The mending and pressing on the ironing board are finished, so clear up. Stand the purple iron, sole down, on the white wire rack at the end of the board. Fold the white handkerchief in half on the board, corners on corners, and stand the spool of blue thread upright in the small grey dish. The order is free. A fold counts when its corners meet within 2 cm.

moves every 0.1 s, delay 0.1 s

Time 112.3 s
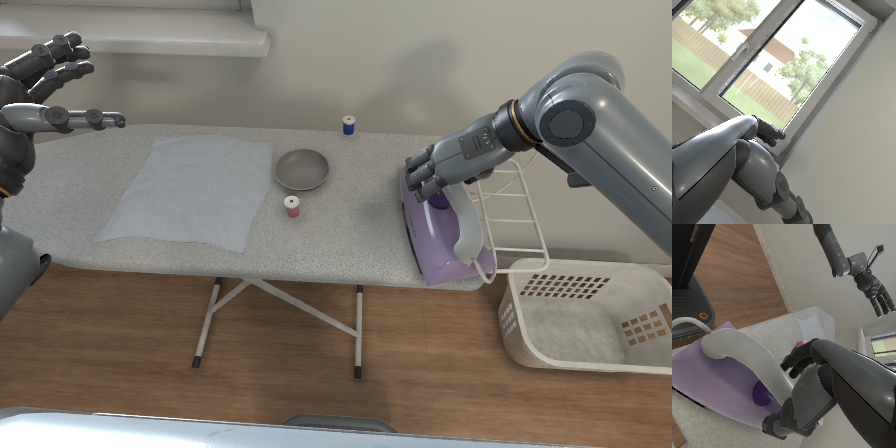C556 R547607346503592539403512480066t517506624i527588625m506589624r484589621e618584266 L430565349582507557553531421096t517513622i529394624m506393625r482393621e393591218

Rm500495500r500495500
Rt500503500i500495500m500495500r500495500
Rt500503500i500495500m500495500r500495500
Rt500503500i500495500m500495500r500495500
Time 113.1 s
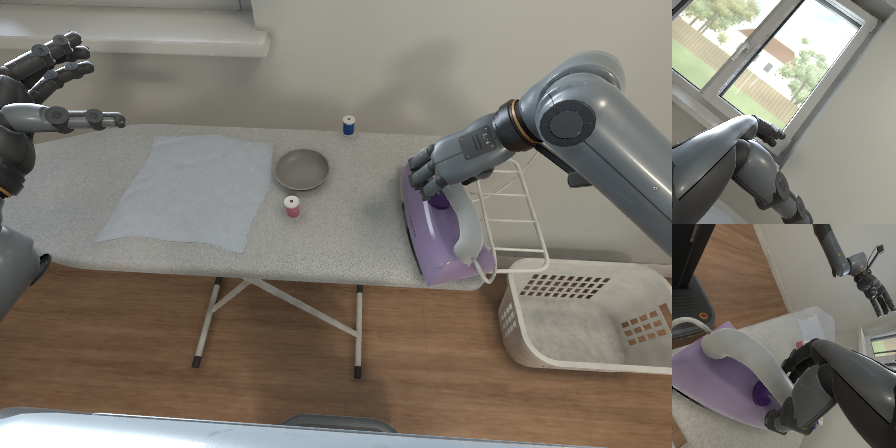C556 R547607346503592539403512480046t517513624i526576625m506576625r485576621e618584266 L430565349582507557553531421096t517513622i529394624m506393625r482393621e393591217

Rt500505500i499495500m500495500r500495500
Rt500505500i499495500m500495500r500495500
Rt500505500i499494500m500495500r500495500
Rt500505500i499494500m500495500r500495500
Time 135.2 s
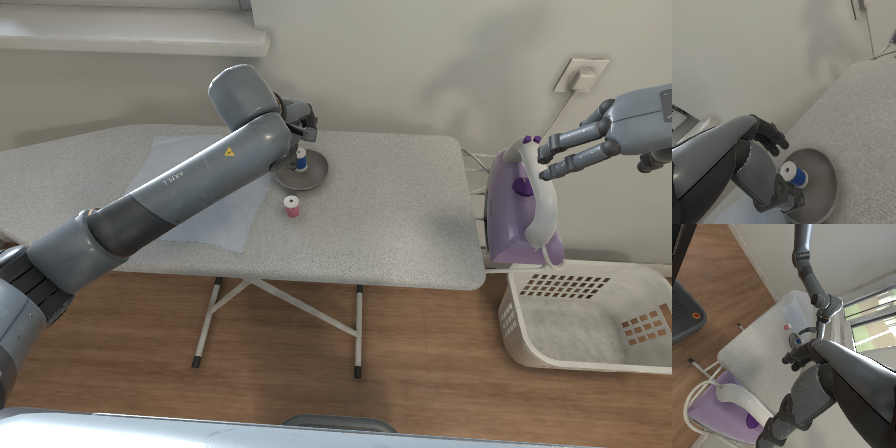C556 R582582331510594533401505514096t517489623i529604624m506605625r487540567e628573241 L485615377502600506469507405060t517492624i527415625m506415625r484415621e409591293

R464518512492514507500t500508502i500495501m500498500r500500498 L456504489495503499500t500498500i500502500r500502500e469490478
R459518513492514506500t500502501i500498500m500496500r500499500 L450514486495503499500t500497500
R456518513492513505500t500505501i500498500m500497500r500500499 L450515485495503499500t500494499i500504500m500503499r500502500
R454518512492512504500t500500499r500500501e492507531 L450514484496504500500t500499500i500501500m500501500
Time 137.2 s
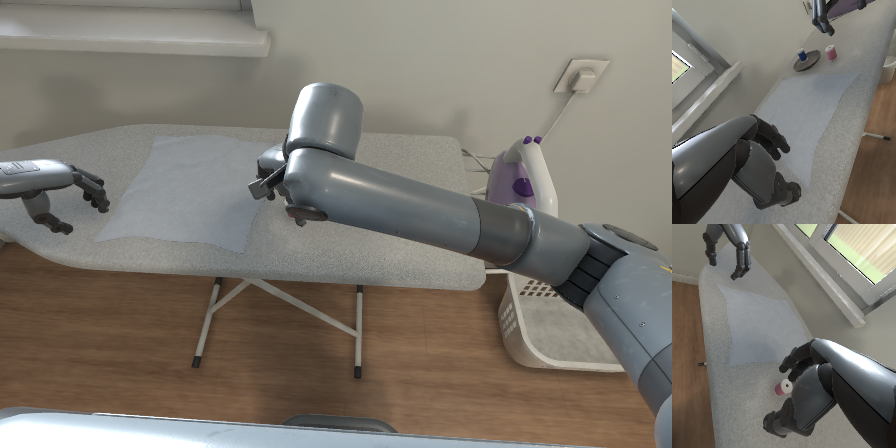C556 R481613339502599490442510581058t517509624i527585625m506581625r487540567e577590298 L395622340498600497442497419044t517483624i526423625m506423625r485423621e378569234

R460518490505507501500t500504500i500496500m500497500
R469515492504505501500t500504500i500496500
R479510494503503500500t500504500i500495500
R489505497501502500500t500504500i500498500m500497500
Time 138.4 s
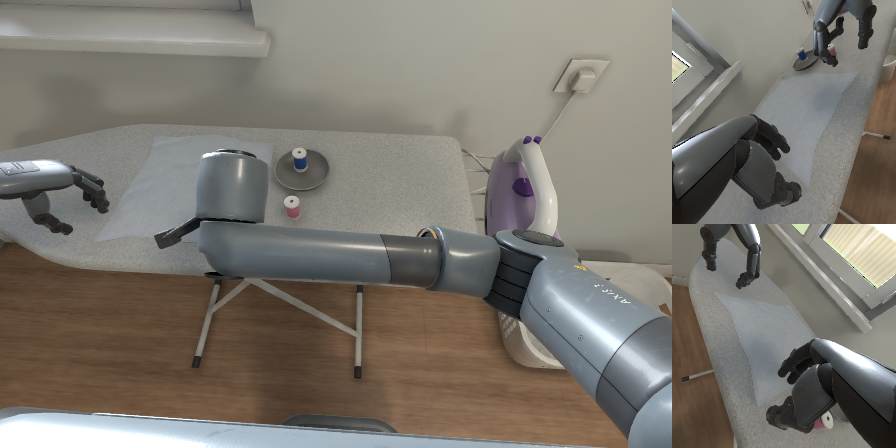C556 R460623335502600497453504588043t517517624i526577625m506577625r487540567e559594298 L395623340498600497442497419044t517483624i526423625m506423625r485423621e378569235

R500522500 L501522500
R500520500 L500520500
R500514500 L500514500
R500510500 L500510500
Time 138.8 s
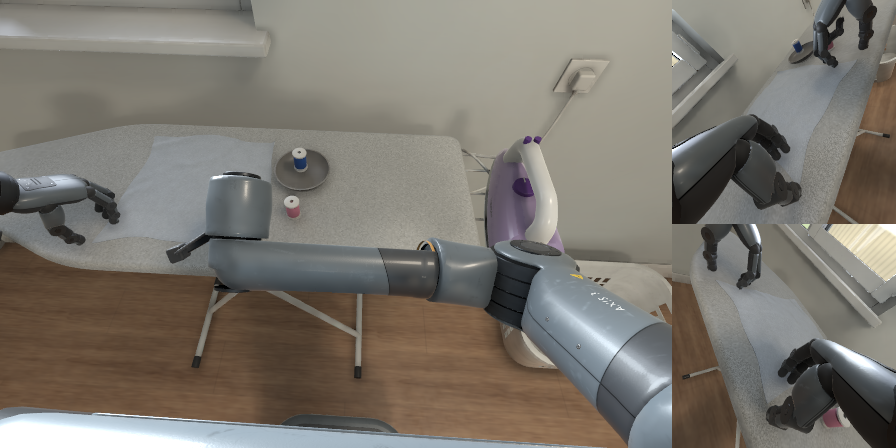C556 R460632335502600497453504588043t517517624i526577625m506577625r487540567e560597296 L396632340498600497442496419044t517483624i526423625m506423625r485423621e379573235

R500508499e501500500 L500508499
R500506500 L500506499
hold
L500502500
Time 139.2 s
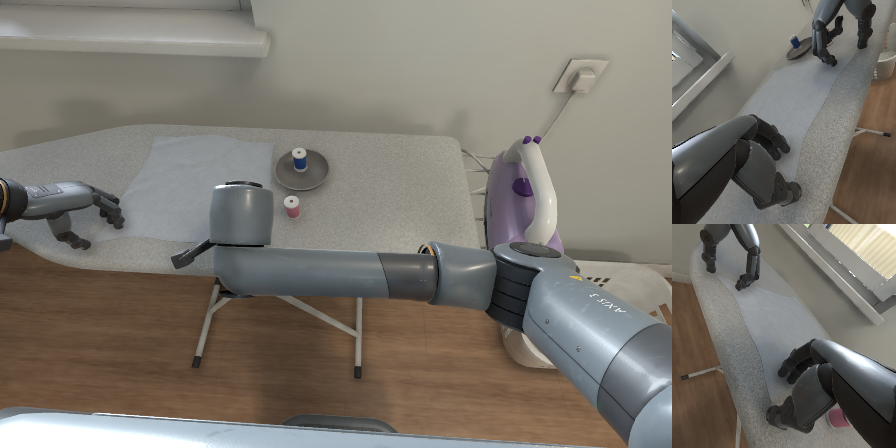C556 R460634335501600498453503588043t517517624i526576624m506577624r487540567e560597296 L395635340498600498442497419043t517483624i526423625m506423625r485423621e379574236

hold
Ri500501501
L500503500m500499500
Ri500502501m500501501 L500504500
L500505500
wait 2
R499504493i500502500 L499504492i500498501
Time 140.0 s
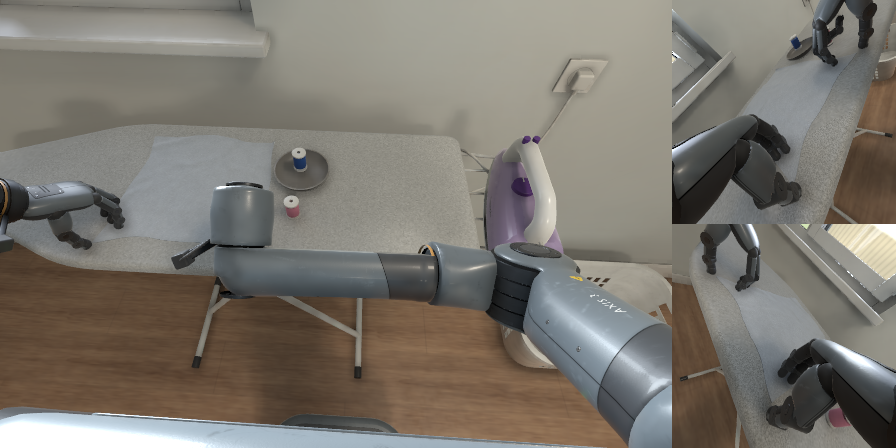C556 R460634335501600498453502588043t517517624i526576625m506577625r487540567e560597296 L395635341498600498442498419043t517483624i526424624m506424624r485423621e379574236

R499502486 L498503484m500498501
R499502482 L498503480
R499502481 L499503479
R498502481i500499500 L499503479i500504499
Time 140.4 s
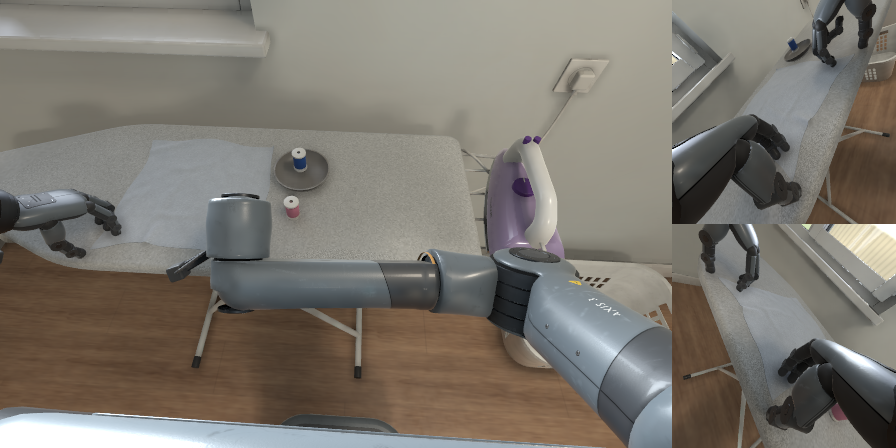C556 R460634329501600498453503588045t517517624i526579625m506579625r487540567e560598294 L395634334498600499442498419046t517483624i527420625m506421625r485423621e380573229

R499503483500500500500m500498500 L499504481499500500500i500504499m500501500
R500504486506500503500i500498500 L498506484504501496500i500504499
R501506488511500506500m500497500 L498507486510501492500m500503500
R501507488514499508500 L498508487513500490500
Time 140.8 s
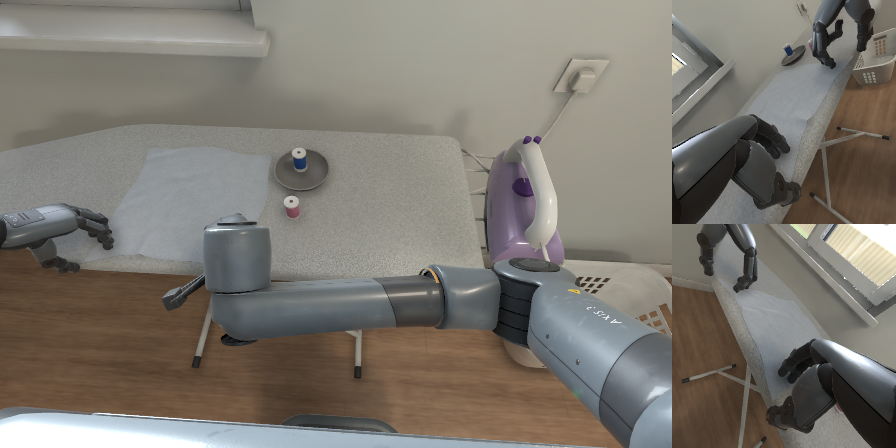C556 R459634324498600504453495588045t517517624i526578625m506578625r487540567e561600292 L395635328502600504441505419045t517483624i526424624m506420625r485423621e382574222

R500507488515499509500i500499499e516507491 L497509488513500490500i500499500m500504500
R500507489515500509500m500497500 L497508489513500490500m500504500
R500507491515500509500 L498509490513500490500m500505499
R499507491515499508500 L498509490514500490500m500506499
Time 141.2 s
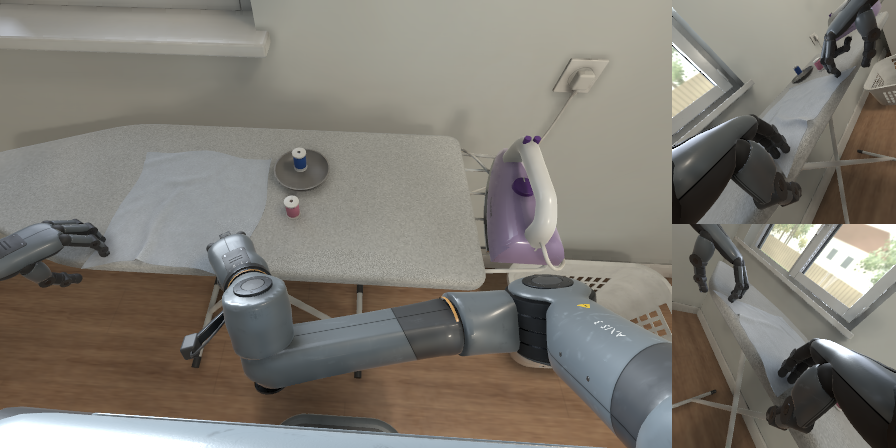C556 R459636321486595527455469584044t517517624i526576624m506578625r487540567e567603288 L394637325517595525444530423045t517483624i526423624m506420625r485423621e391584212

R500507490515499508500i500500501 L498509490513501489500
R500507490515500509500m500497499 L499509491513501489500m500507499e521521497
R499506492514500508500t500503500i500498500m500496499 L499508492513500490500t500498500i500502501m500502500r500503500
R498504496509500505500t500504499m500497499 L500505495508500494500t500497499i500501500r500504500
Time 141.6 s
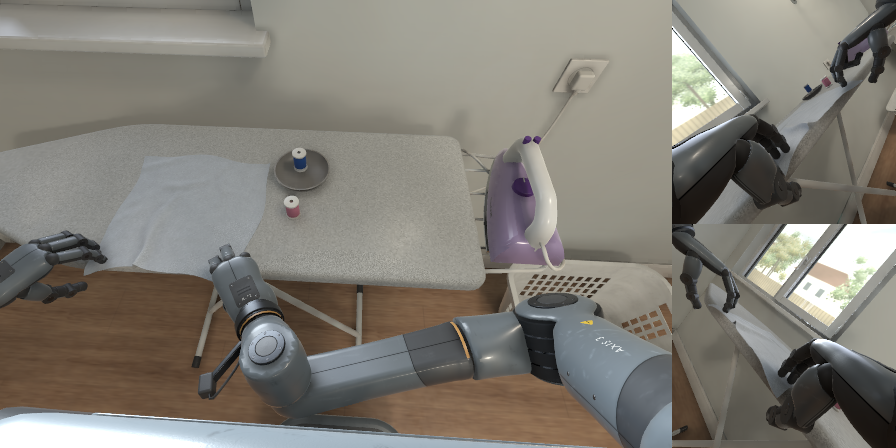C556 R459639317474583550461444573043t517517624i526576625m506576625r487540567e571607283 L394640322533582546452557433045t517483624i526422625m506421625r485423621e403597209

R498501499t500509499i500496499m500495499r500500498 L501502498t500490498i500505499m500503499
R498499501t500503500i500496500m500495500r500500499 L502500500t500496500i500505500m500501500r500503500
R499498502t500505500i500497500m500497500 L501499501t500497501r500505500
R499498501t500499500i500500501r500500501 L501499501t500499501i500504500m500499500
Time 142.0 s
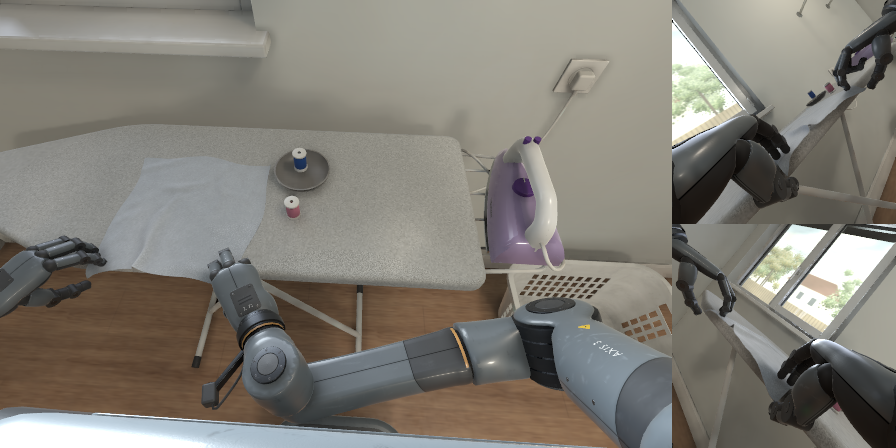C556 R458639318473581552462441571033t517523623i526572624m506573624r487540566e571607283 L395640322534581548453559434037t517477623i526424625m506422625r485427621e404598208

R499498501t500503500i500496500m500495500 L502499501t500497501i499505500r501506500
R498498502t499503500 L502499501t500496500i499506500
R498498502i499495500m500495500 L502499501t500496500i499507500r500505500
R499498501t500503500i500496500m500495500 L502499501t500495500
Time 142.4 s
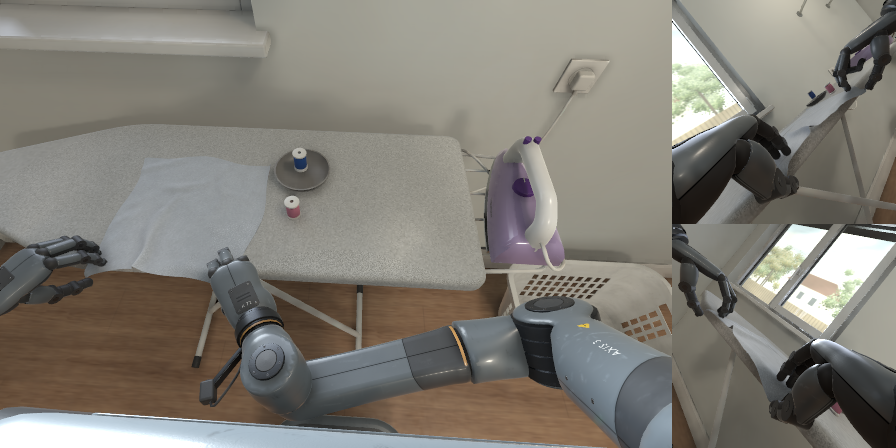C556 R458638318473581552462441571026t517526623i525568624m506568624r487540567e570607283 L396639322534581548453559434032t517474624i526429625m506421624r486434621e404597208

R499498502t500503500i500496500m500495500 L502499502i499507500r500505500
R499498503t500503500i500495500m500495500 L502499502t500496500i499507500
R499498502t500505500i500495500m500495500 L502498502t500495500i499507500r500505500
R499499502t500503500i500495500m500495500 L501499502i499508499
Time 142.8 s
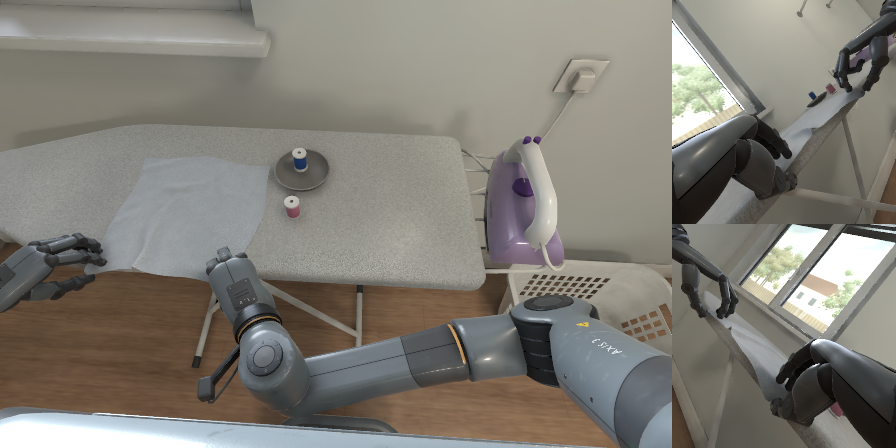C556 R457637319473581552462441571017t517530623i525563625m506563625r487540567e570607283 L396638323534581548453559434024t517469624i525435626m506421624r486439621e404597209

R499498503t500503500i500495500m500495500 L501499502t500495500i499508499r500506500
R499498503t500503500i500495500m500495500 L501499502t500495500i499508499r501506500
R499499502t500504500i500495500m500495500e499497504 L501499502t500495500i500502499r501506500
Rt500504500i500495500m500495500 Lt500495500r501506499
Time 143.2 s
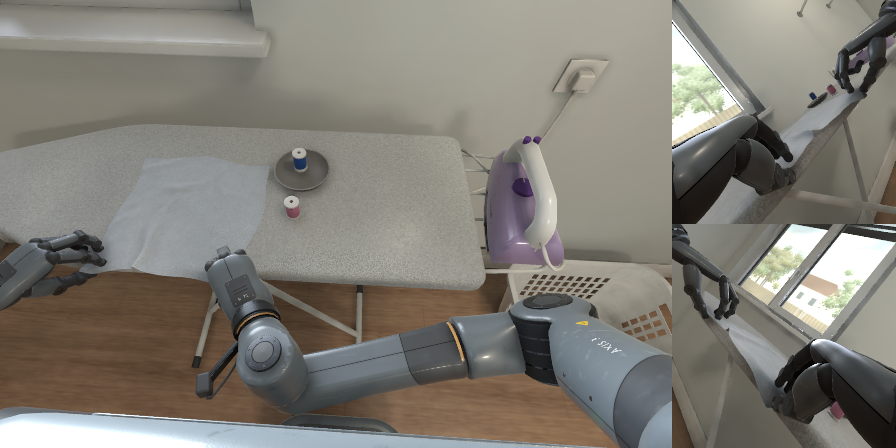C556 R457636320472581552462441571009t517533623i524558625m506558625r487540567e570607284 L397637324535581548453559434017t517464624i525440625m506421624r487445622e403597209

Rt500504500i499495500m500494500 L500501501t500495499r500502499
Rt500504500i499494500m500494499 Lt500495500r500501499
R500499501t500504500i499494499m500498499 L500499501t500495500
R500492501498499499500t500504500i500494499 L500491501498500501500t500494498i500503499m500502500r499490500
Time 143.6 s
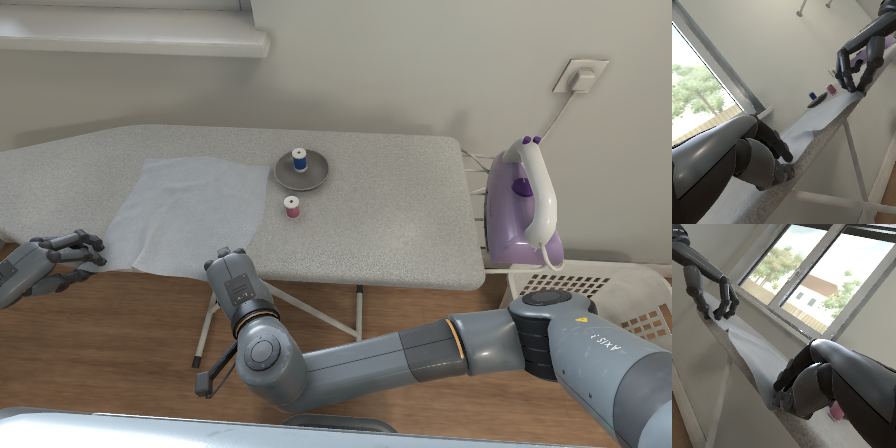C556 R457636320472581552462441571000t517537623i524552625m506556626r487540567e569606285 L397637324534581548453559434013t517459624i525439624m506421624r487446621e403597209

R500483503496500498500t500504500 L500482503497500502500t501493497i500505499m500503500r499491500
R500476508495500497500t500505500 L501475509496500503500m500504500
R500475513494500497500t500506500e498491511 L502474513495500504500t500495498
R501478515495500497500t500507500e498490512 L502478514495500504500t501494498i500504499r500500499
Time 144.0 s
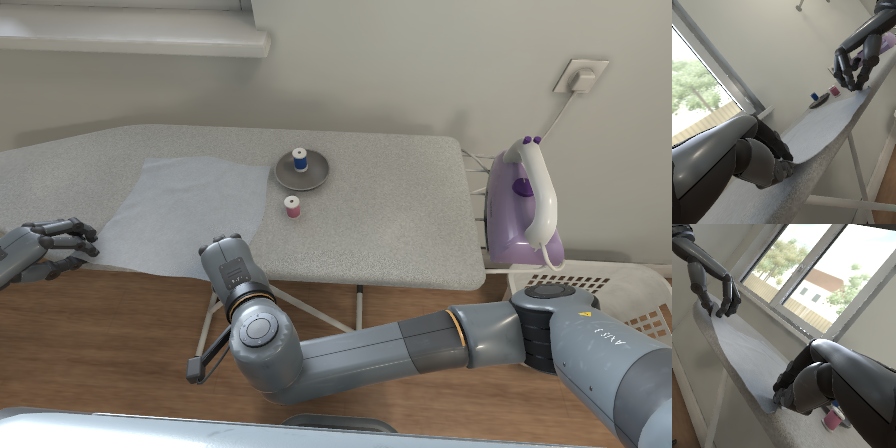C556 R457628322475585547460447574000t516539624i524550625m506554625r487540567e569605286 L397629326531584544451554432006t517456623i525442624m506424624r486438621e400594209

R501483513496500498500t501509497i500495498m500496498e498492509 L501483513496500503500
R500491507t503521491i499488495m500490495r500500497 L501490508t501493497i500505498r500501500
Rt501501498i500499499m500498500 Lt501492497i500506498m500501499
Rt502512495i500494497m500495498 Lt501491496
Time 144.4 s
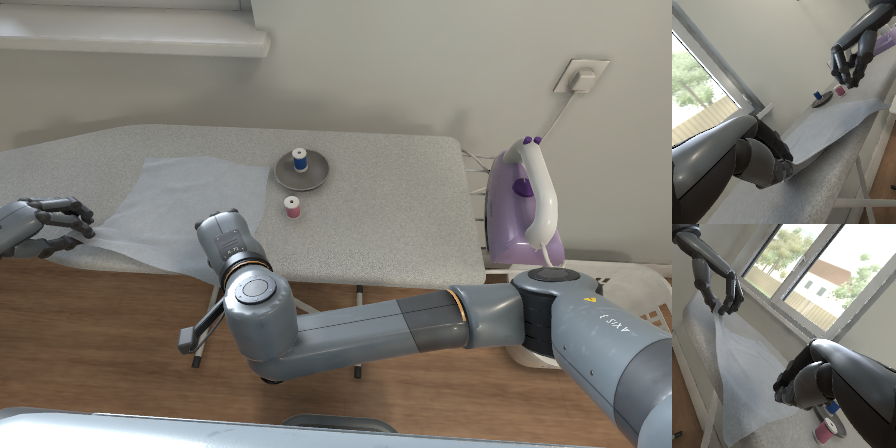C556 R457623326477587543458451577000t516543624i524551625m506551623r487540565e569602290 L398624330528588539449548429005t517455622i525442624m506425624r486438621e394588211

Rt503519493i499491496m500492497r500500498 Lt501490496i499507498m500502499r500501500
R500500500t504523491i499489495m500491495r500500497 Lt502489496
Rt502511495i500494497m500496498 Li499508497
Rt501501499i500499499m500501500r500500497 Lt502488495i499509497m500501500
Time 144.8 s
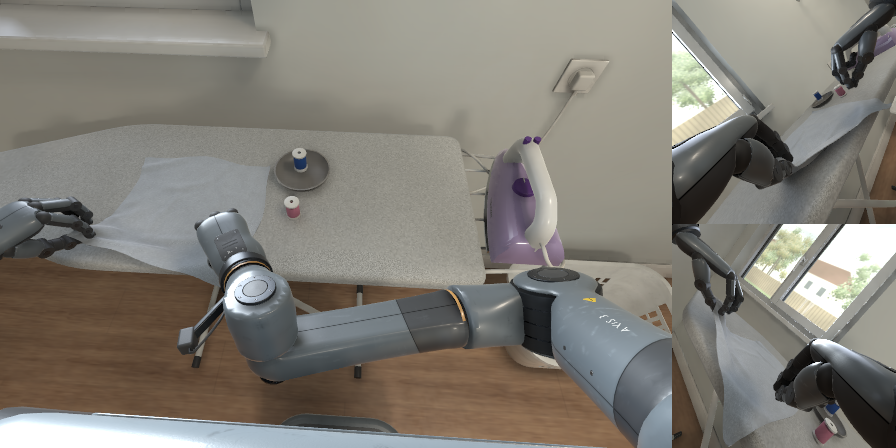C556 R457622326477587543459451577000t516544623i524552625m506550624r487540562e569602290 L398624330528587540449549429003t516454622i525441624m506427623r486439621e394589211

Rt500499499i500499500m500501501r500501498
Rt501502499r500501499 L500500500
Rr500501501
Ri500498499m500499500r500500501
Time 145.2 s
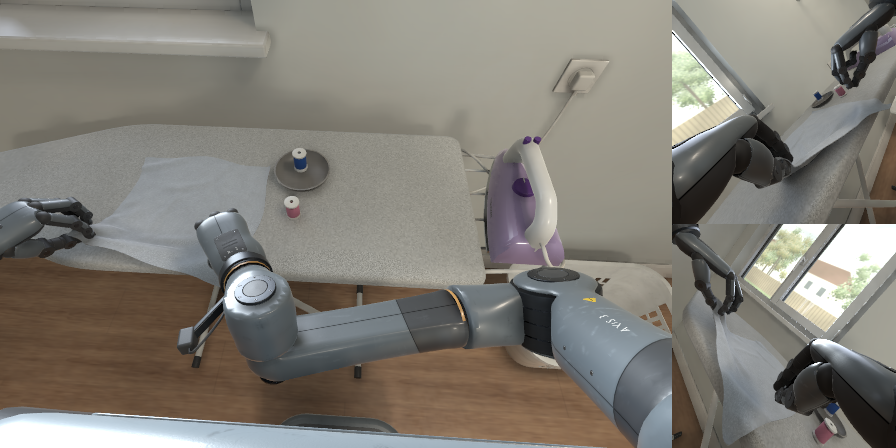C556 R457622326477587543459451577000t516542623i524553625m506551624r487541560e569602290 L397624330528587540449549429001t515452621i525441624m506428623r486439621e394589211

hold
hold
hold
Rm500499499
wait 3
R500501498501501500500
R500503495502503501500t500502499i500499500m500501500r500500501
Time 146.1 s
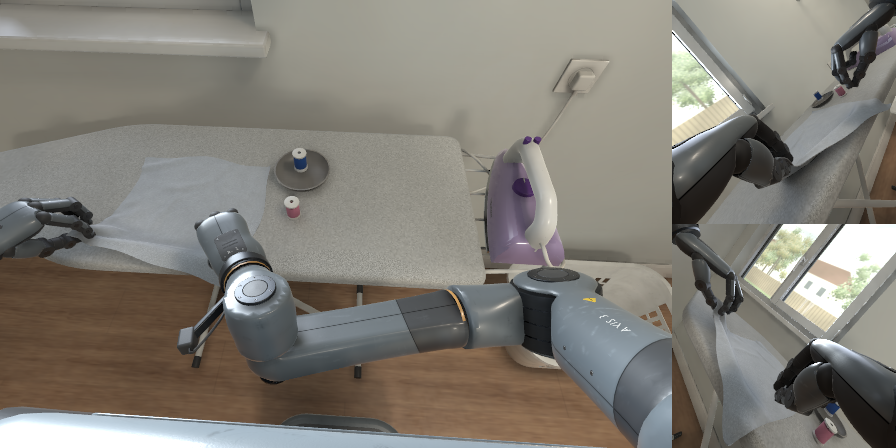C556 R457623326477587543459451577000t516542623i524553625m506551624r487541561e569602290 L397624330528587540449549429001t515452621i525442624m506428623r486439621e394589211

R499504492504505502500t500497500i500503500m500504500r500499503
R499505490506505502500t500496500i500504500m500504501r500499505
R499506489506505502500t500490500i501509500m500509501r500499505
R498507489506506502500t500495500i500504500m500504500
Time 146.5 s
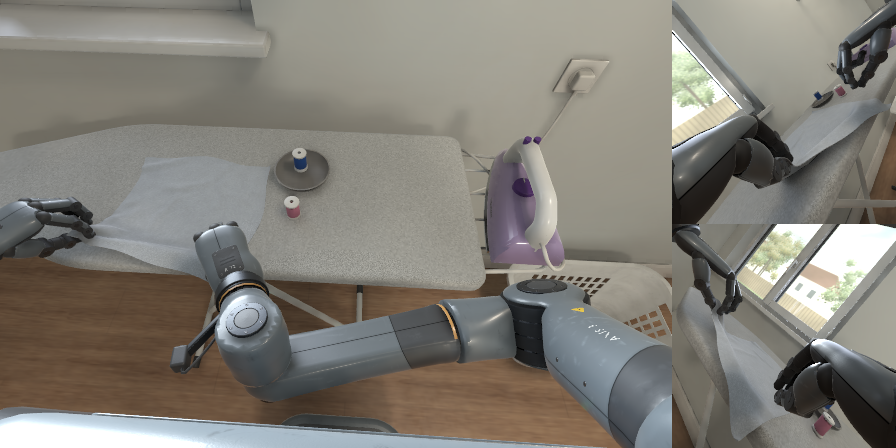C556 R457625322478583551466444576002t516538623i524557625m506555625r487540565e566605287 L397624330528587540449549429001t515452621i525442624m506428623r486439621e394589212

R498507489506506503500t500492500i501507500m500507500
R498507489506506503500t500497501i500503500m500503500
R498507490506506502500t501493501i501507500m500508501
R498508492506506502500t501498501i500502500m500503500
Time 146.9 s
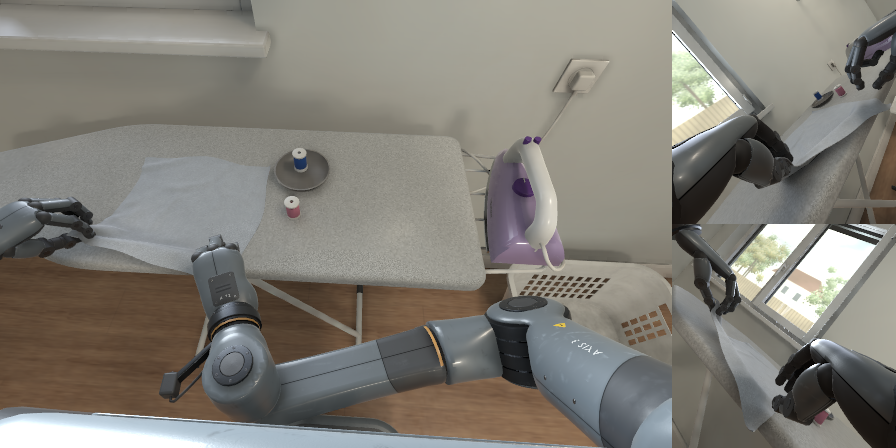C556 R456628318480577561475436573015t516531624i525563625m506562625r487540567e561609282 L397624330528587540449549429001t515452621i525442624m506428623r486439621e394589212

R499509493507504503500t501493500i501507500m500507500
R499510495507502503500t500499500i500501500m500501500
R499511496507500502500t500494500i501506500m500506500
R499511497507500502500t500499500i500501500m500501500e497500502
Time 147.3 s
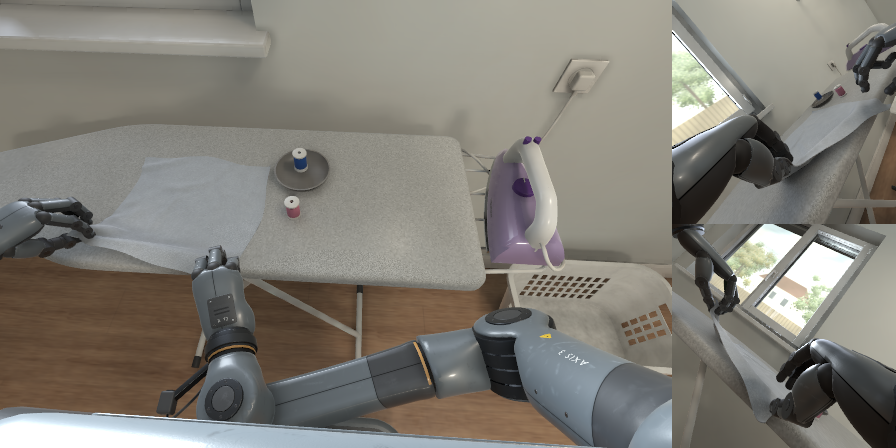C556 R455632316480569569481428567024t517526624i525568625m506567625r487540567e559610280 L397624330528587540449549429001t515452621i525442624m506428623r486439621e394589211

R500512498508500502500t500493500i501506500m500507500e496499502 Le497497500
R499513499508499502500t500499500i500501500m500501500
R499511499507499502500t500494500i501506500m500506500
R499510500505500502500t500499500i500501500m500501500
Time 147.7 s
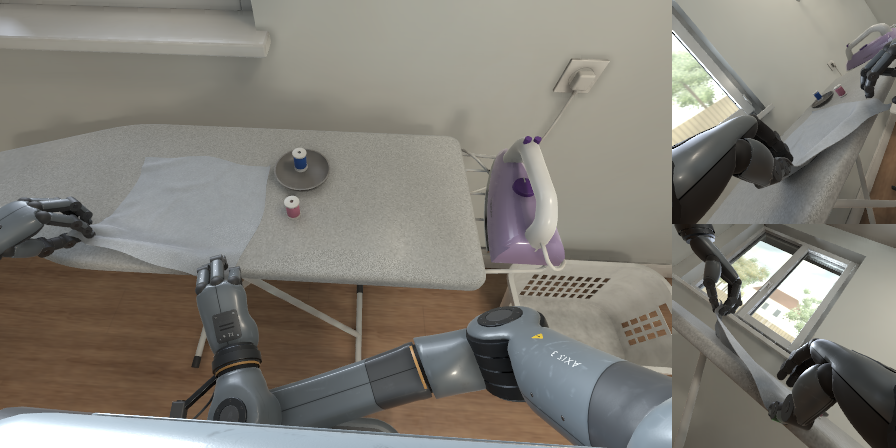C556 R455636316478561576482421559033t517522624i526572625m506571625r487540567e557610281 L398623330528587540449549429001t515452621i525442624m506428623r486439621e394588211

R499510503503500502500t500493500i501506500m500506500
R499511505502500501500t500499500i500501500m500501500
R499510505t500494500i501506500m500506500
R499508504t500494500i500505500m500505500
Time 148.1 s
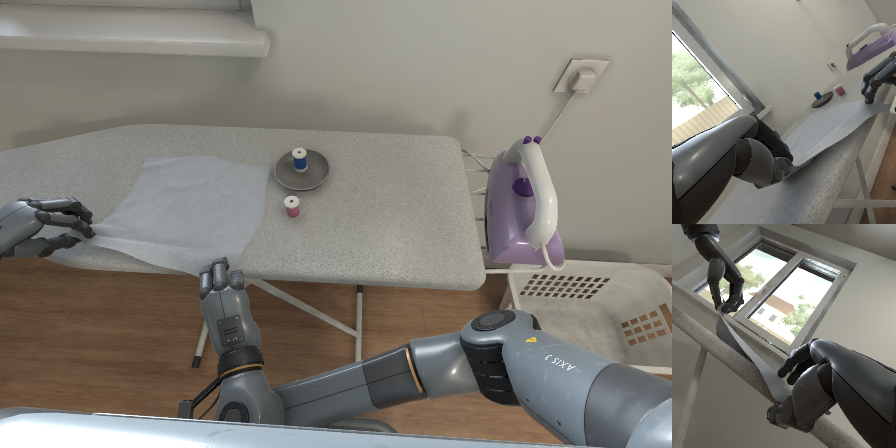C556 R454641318477557579484418555042t517518624i526576625m506576625r487540567e555611279 L397623330528587540449549429001t515452621i525442624m506428623r486439621e394588211

R499505502
hold
hold
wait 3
R500500501502500500500t500503500i500499500m500498500
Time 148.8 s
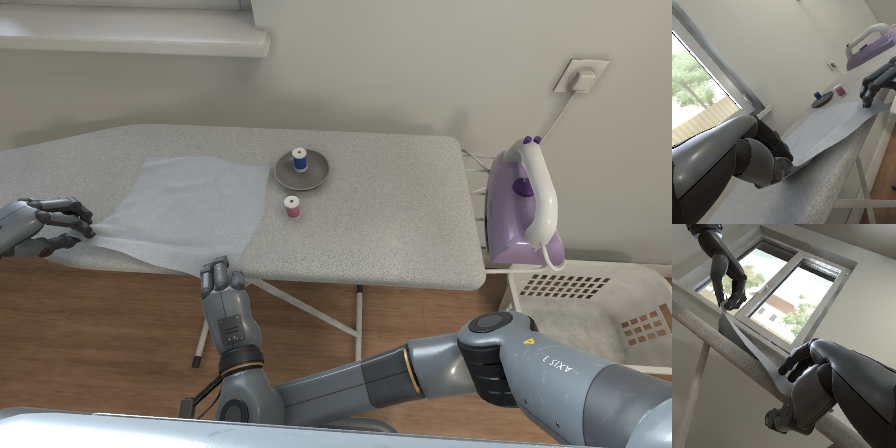C556 R454642318477557579484418555052t517512624i527581625m506581625r487540567e555611279 L397623330528587540449549429001t515452621i525442624m506428623r486439621e394588211

R500500501504500501500t500505500i500498500
R500500502504500501500t501513498i500494499m500494498r500501498
R499499502504500501500t500505500i500495500m500495500r500501500
R499498502503500501500t500503500i500495500m500495500r500500501
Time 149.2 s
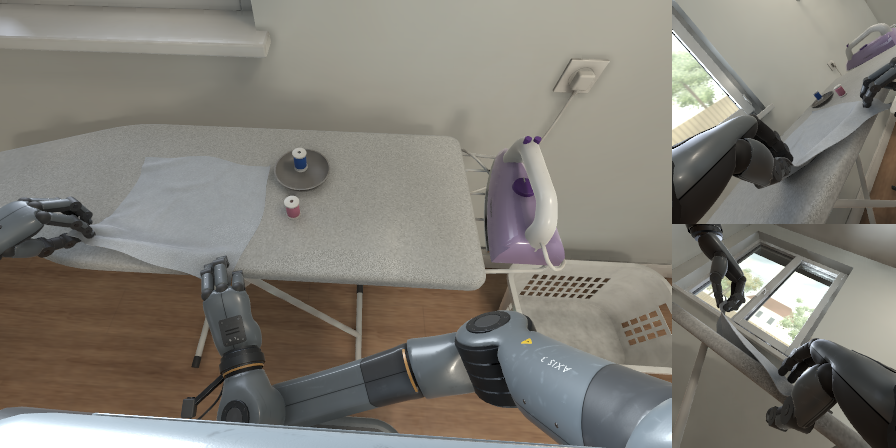C556 R454642319477553581485415551040t517520623i526577624m506577624r487540566e553611279 L397623330528587540449549429001t515452621i525442624m506428623r486439621e394588211

R500498501502500501500t500502500i500498500m500498500r500500501
R500498501t499500500i500498500m500498500
R500498501t500503500i500495500m500495500
R499496502498500500500t500503500
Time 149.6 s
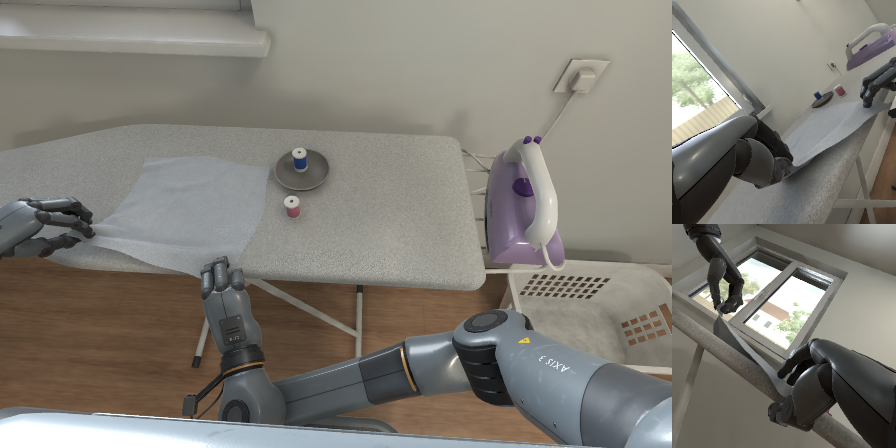C556 R454641320476551583486414549035t517522623i526574625m506573624r487541567e553610280 L397623330528587540449549429001t515452621i525442624m506428623r486439621e394588211

R500495502495500499500t500504500i500495500m500495500
R500495501494500498500t500504500i500495500m500495500
R500496501493500498500t500503500i500495500m500495500
R500496501491500497500t500504500i500495500m500495500
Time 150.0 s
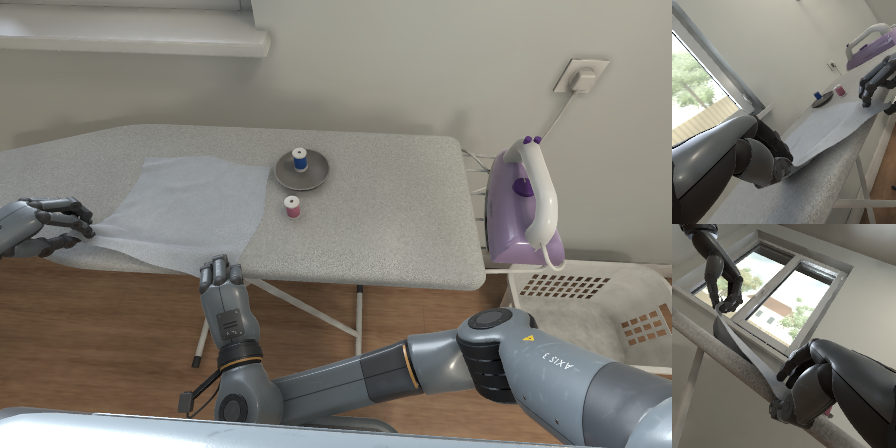C556 R453639320477557579484418555025t517526623i525567625m506567624r487541566e555610280 L397623330528587540449549429001t515452621i525442624m506428623r486439621e394588211

R500495502490500496500t500504500i500495500m500495500
R499495502489500497500t500504500i500495500m500496500e504498503
R500496502489500497500t500504500i500495500m500495500
R500496502490500497500t500504500i500496500m500496500
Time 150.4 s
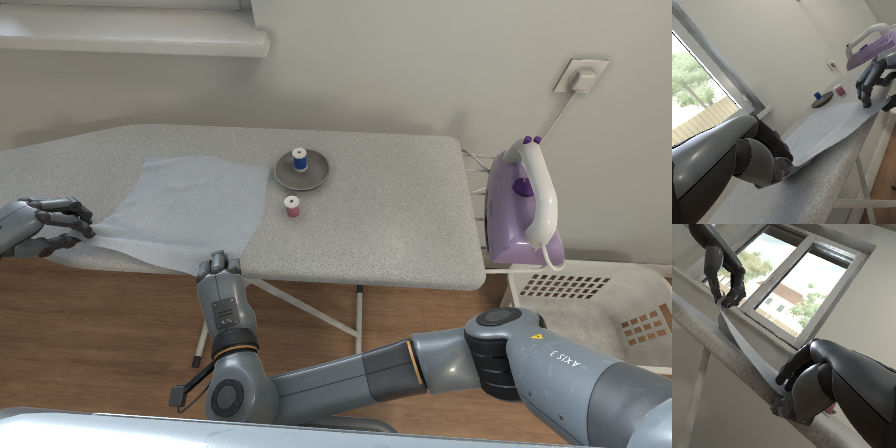C556 R453638321480569569481428567015t517530623i525561625m506561625r487541566e557610281 L397623330528587540449549429001t515452621i525442624m506428623r486439621e394588211

R499496503491500497500t500504500i499494500m500495500
R499497503491500497500t500504500i499494500m500494500
R499497502492501497500t500504500i499494500m500494500
R500499501495500499500t500504500i499493499m500494499
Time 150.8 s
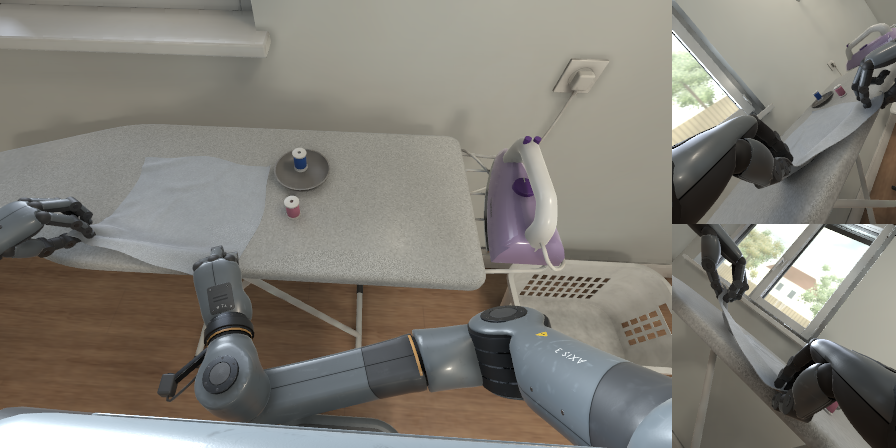C556 R453636321483579559478439576006t517534624i524556625m506557625r487541566e557610281 L397623330528587540449549429001t515452621i525442624m506428623r486439621e394588211

R500500500498500500500t500504500i499493499m500493499
Rt500504500i499494499m500497499
R500500500t500505500m500498499
R500493501498500499500t500503499i500496499m500496498
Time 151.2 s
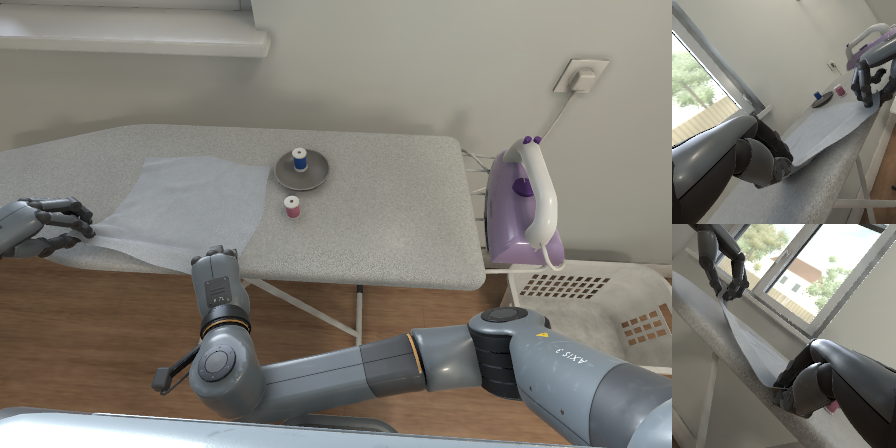C556 R453636321483581556477441578000t517537624i524552625m506555626r487541566e557610281 L397623330528587540449549429001t515452621i525442624m506428623r486439621e394588211

R500484503496500499500t501508497i499493497m500493497r500500499
R501477507495500499500t501508497r500500498e499495507
R501475511495500498500t501510497m500495498r500500497
R501477514495500498500t501512497i500495498r500500497
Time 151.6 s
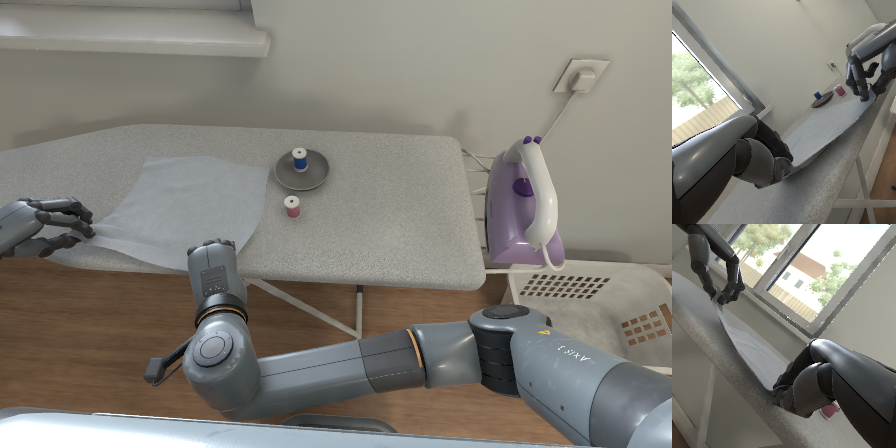C556 R453629323485585551476447581000t517536624i524549624m506549624r487541565e557608283 L397623330528587540449549429001t515452621i525442624m506428623r486439621e394588211

R500482514495500499500t501513496i500494498m500497499r500500497
R500490509t502514496m500496499r500500497
Rt502515495i499493497m500495498
R501499500t502516495i499491497r500501498
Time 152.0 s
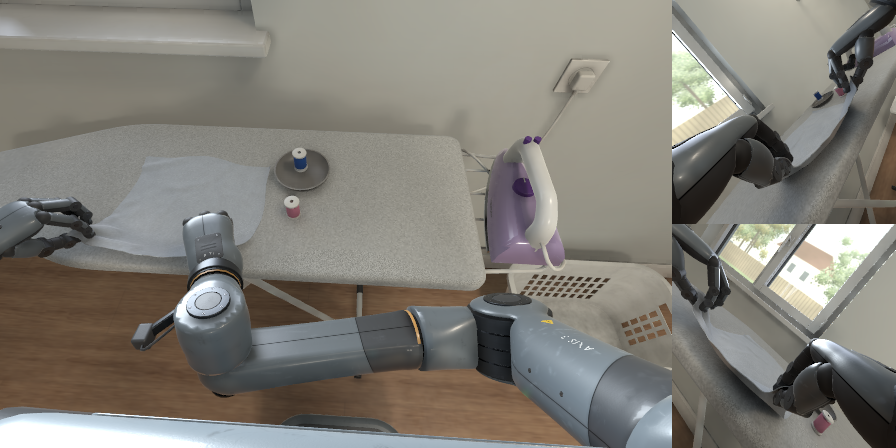C556 R453623328486588546475452584000t516538624i524550625m506548624r487541561e556607284 L397623330528587540449549429001t515452621i525442624m506428623r486439621e394588211

Rt502516494m500495497r500501498
Rt502517494i499489496m500494497
Rt502518493m500494496
Rt502519493i499488495m500493496r500500499
R501498504497501500500t503520492 L501498503497499500500
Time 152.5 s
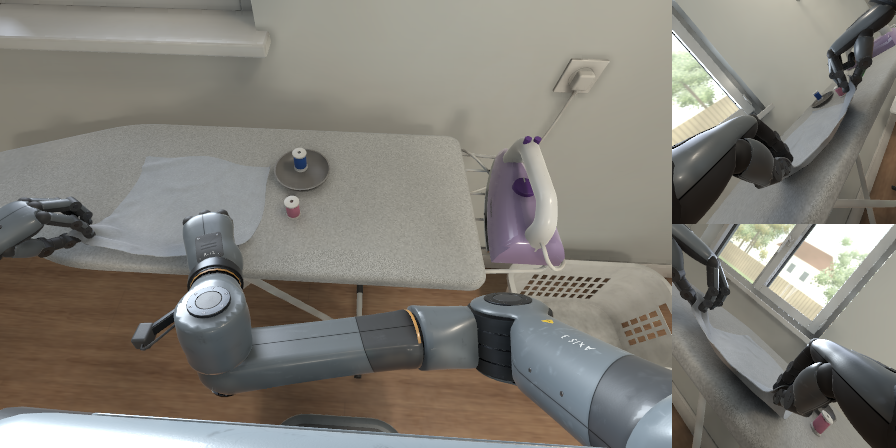C556 R453622328486587547475451584000t516538624i524550625m506548624r487542559e556607284 L397623330528587540449549429001t515452621i525442624m506428623r486439621e394588211

R502496508494502501500t503521492i499488495m500492496 L501496508493497500500
R503494514490504502500t503523491i499488495r500501499 L502493515489496501500
R505492519486505502500i499487495m500492495e494498503 L503491520486495501500
R506491522483505503500t503525490m500491495e493496504 L503489522484493502500t504489495i499510497m500501500
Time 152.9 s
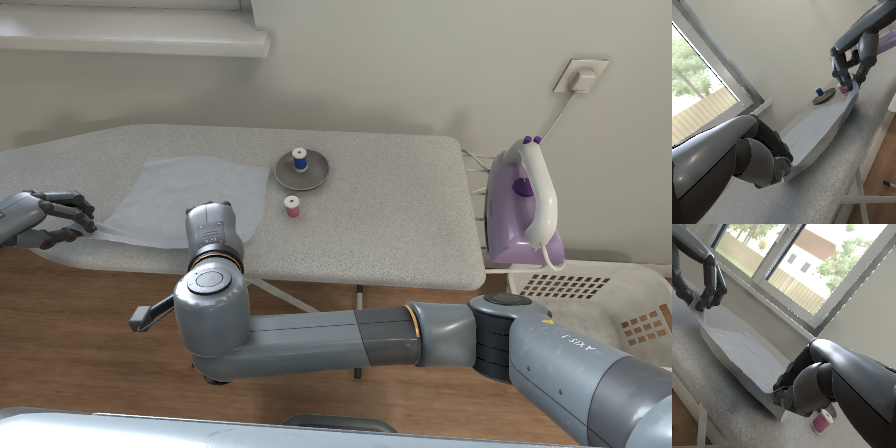C556 R454621332486592537480461590000t516538624i524549624m506548624r487542558e554607285 L398621335526592530452539422001t515452621i525442624m506428623r486439621e386580218

R505490523483505504500t504526489i499486494m500491494r500500499 L503489523483493502500
R506490523483506504500t504526489m500490494 L504489523483493501500t504486494i499511496
R506490523483506503500t504527488i499484493e490491509 L504489524483493501500t504485494i499512496m500502500r500501499
R506491523483505503500t504528488e494485516 L503490524483493501500t504484493i499512495r500502499
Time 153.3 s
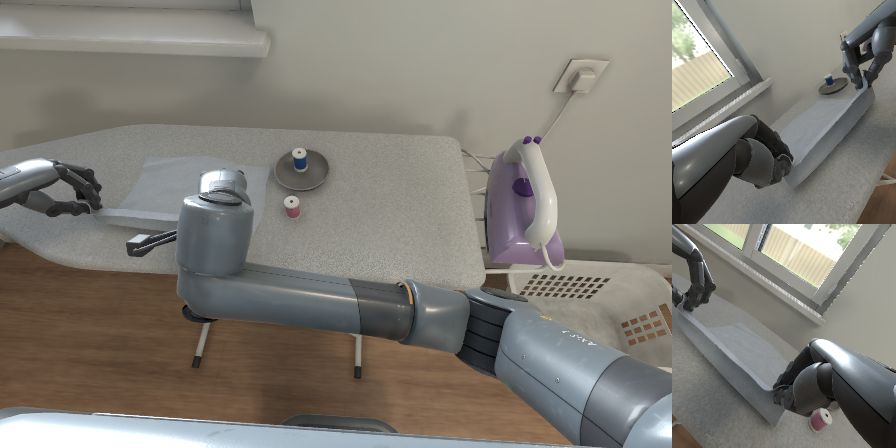C556 R457617340482598513489485598000t516539624i524550625m506548624r486542557e550604287 L399617344522597507460516410000t515451621i525442625m506429623r486439621e378566233

R506492523483505504500t504529487m500489493e497482519 L503491524483493501500t505482492i499514495m500502500r500503499
R506494522483506504500i499483492m500488493e497482519 L504493523483493502500t505481491i499516494m500503499r500501500
R506497522483506503500t505530486i499482492e498481518 L503495522483493502500t506479489i499518493m500503499r500502500
R506502524485505503500e501479518 L501500524484493501500t506479489m500503499e505504542
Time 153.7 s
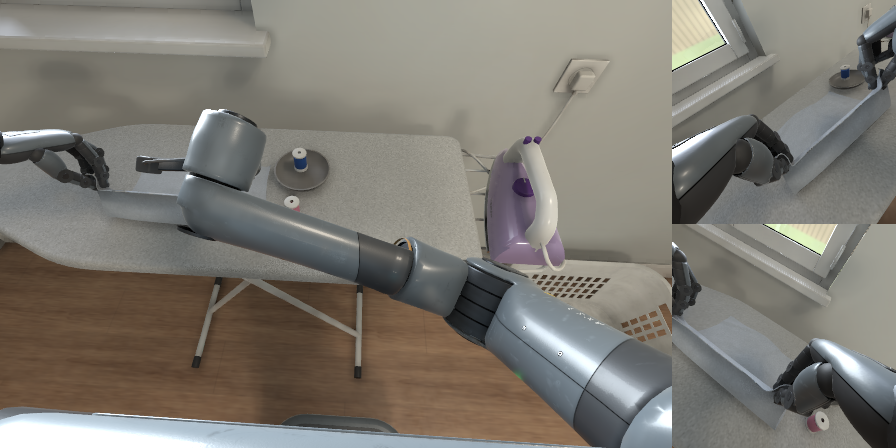C556 R459613349477597489497510599000t516539624i524551625m506548624r486542557e548596295 L401614353520597484469490405000t514449621i525441625m506432623r486441620e376554252

R506509529487504503500e504476519 L501507529487494501500e510527544
R506519532489503502500m500488492e506475519 L504518532489495501500r500502500e515533546
R507527533491503502500t505531485e502480514 L504526533491496502500i498519493
R507528529493503502500r500501499e495489507 L505527530493497501500r500501500
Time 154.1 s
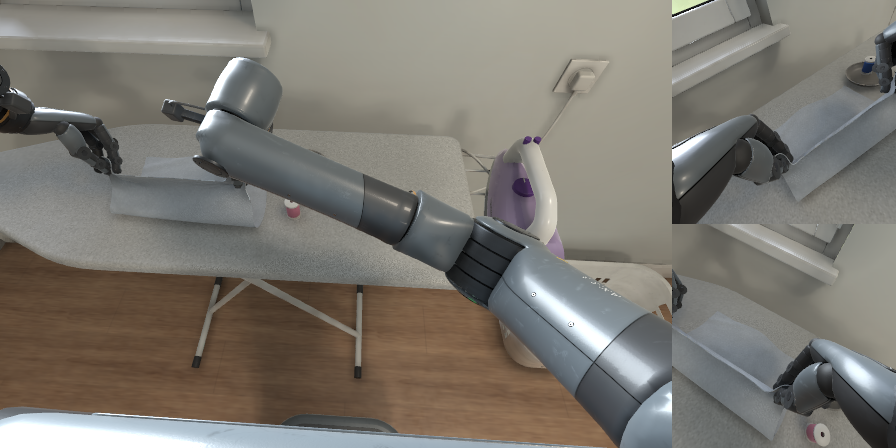C556 R460617359473593474501528596000t516539624i524550625m506547624r486542557e550589301 L401618363521592468477473407000t514448621i525441625m506433622r487443620e380564267

R506525522495502501500 L504524523495498501500r500499500
R503520516 L502519516t507478489i498519492m500502500
R502517512500500500500 L501515512500500501500
R502512507 L501510508r500502500
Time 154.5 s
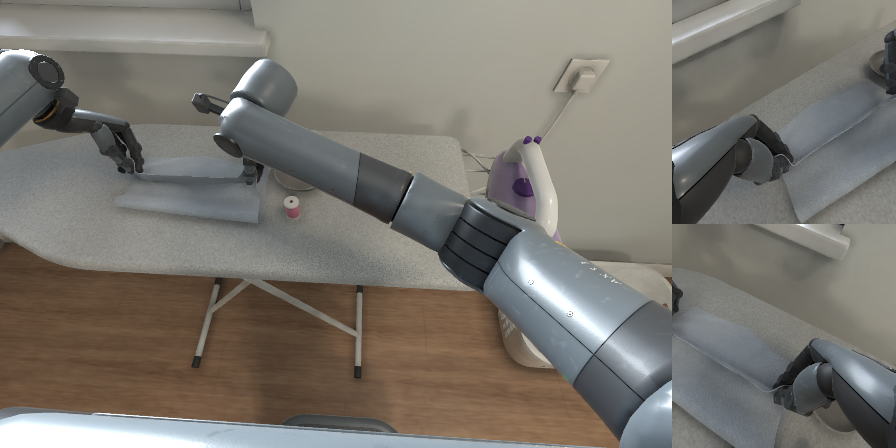C556 R462628370470589467503536593000t516539624i524550625m506547624r486543556e545584303 L403629374521589461480464409000t514449621i524442625m506433623r487443620e389572282

R502505503 Lt507477489i498520492r500502500
Lm500503499
hold
Lt507477488
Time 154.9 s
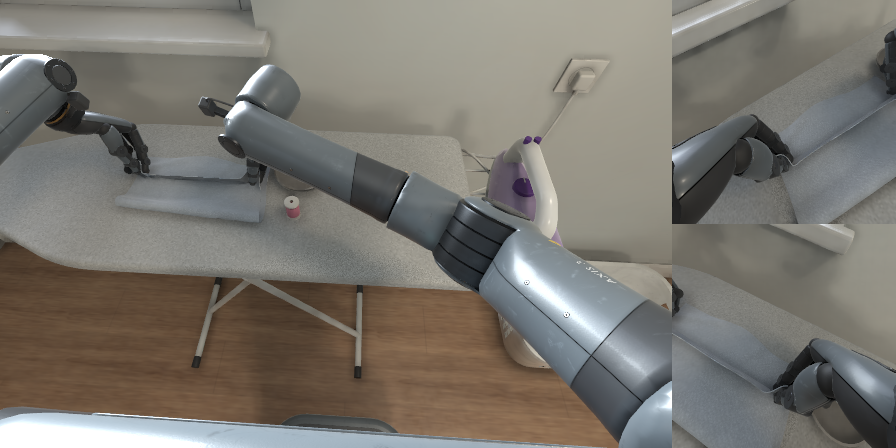C556 R462630371470589467503536593000t516539624i524550625m506547624r486543556e545584303 L403631375521590461480465409000t514448621i525441626m506433623r487445620e389573283

Li498521491r500501500
R501501502
R502501508 L499500501
R503500511t504529486i499483492m500488493 L500500502t506478489i498521492m500504499r500499500
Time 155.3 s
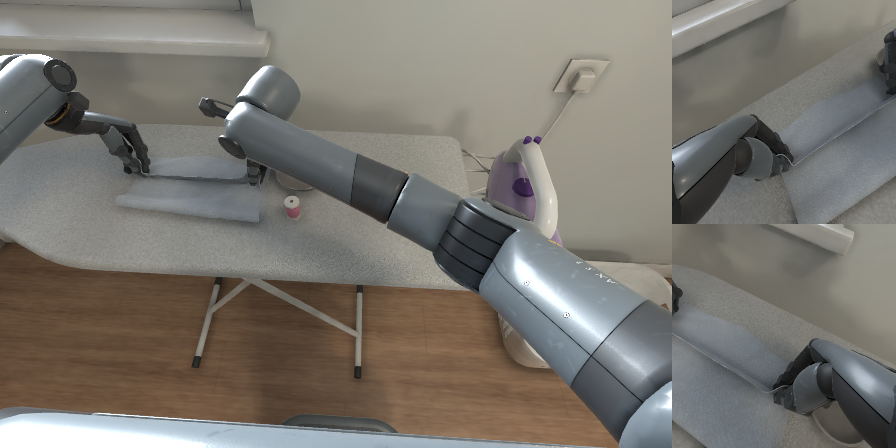C556 R462631371470590467503535593000t516539624i524550625m506547624r486543556e545584303 L403631375521590461480465409000t514448621i525441626m506433623r487445620e389573283

R502499509t503520492i499490496m500495496r500498503 L501501504t505489495i499515495m500505500
R502499505t501508498i500501500m500502499r500499505 L501501505t503507501i500505498m500507501r500496501
R501499503503500499500t500494500i501509500m500512501r500498507 L501501506503500501500t503516502i500499499m500506501r499494501
R501499503506500497500t500498500i500505500m500507501 L501500506506500501500t504517502i500499499m500508501r500497501
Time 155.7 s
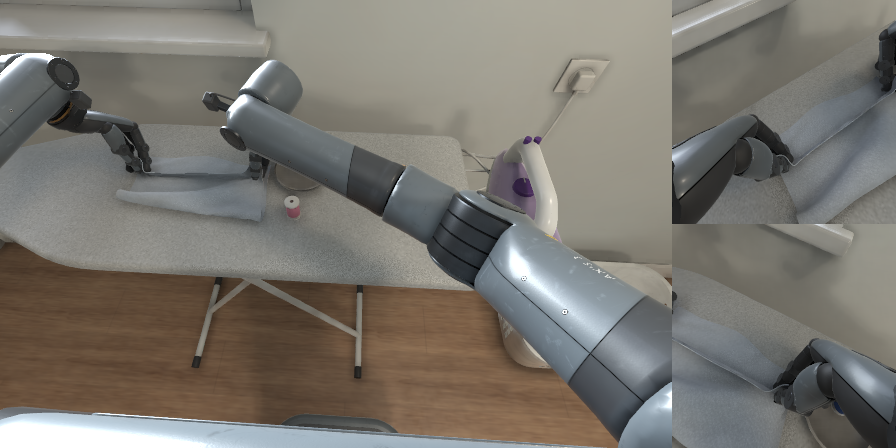C556 R463630375470590468503535594000t517540623i524553626m506550624r487542560e543582304 L404631377521590461480465408000t514451622i524443625m506436624r487443620e391574284

R500499503508499496500t500491500i501512500m500512501r500499505 L501500507509500502500t504521501i501493499m500499500r499494500
R499500504511499495500t500497500i500503499m500503500r500499504 L502500508512500502500t501509500i500498500m500501500r500499500
R500502507513500494500t500493500i501506499m500507500 L503502510514500502500t500508500i501494500m500494500r499494500
R500502508515500494500t500497500i500500499m500502500 L503502511516501503500t499501500i500497500m500496500r500497500
